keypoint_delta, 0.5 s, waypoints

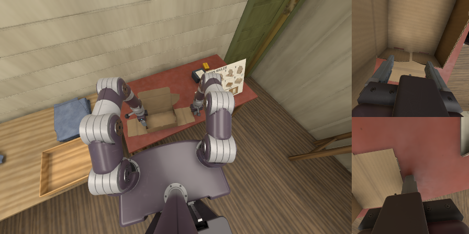R 164 894 502, 0 100 0, 97 0 24, 0. L -248 823 401, 0 100 1, 25 1 -97, 79. Base. Camera 906, 0 89 46, 100 0 0

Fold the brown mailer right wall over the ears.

R488500500495501498503501501 L499510503503499492501502500 B500500500
